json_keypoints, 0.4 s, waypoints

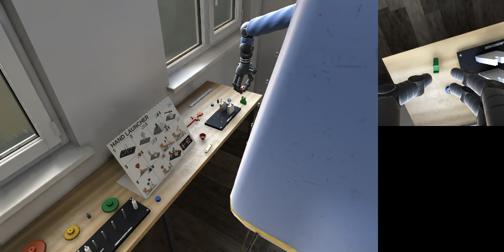R 602 -827 878, 3 1 -100, 33 94 2, 32, tips 0 -28 177, 15 26 178, -15 27 178. Base. Camera 8 454 1701, 50 -61 -62, -81 -59 -8
{"arm": {"points": [598.6, -828.3, 997.5, 593.1, -851.8, 877.1, 610.4, -803.1, 877.9], "thumb": [0.0, -27.8, 176.6], "index": [15.2, 26.4, 178.1], "middle": [-15.2, 26.6, 178.1]}, "base": [0.0, 0.0, 0.000]}

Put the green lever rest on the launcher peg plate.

{"arm": {"points": [594.8, -841.6, 982.9, 590.3, -867.1, 862.9, 600.4, -816.0, 863.0], "thumb": [0.0, -27.5, 176.1], "index": [15.2, 26.5, 178.1], "middle": [-15.2, 26.0, 178.0]}, "base": [0.0, -0.1, 0.000]}
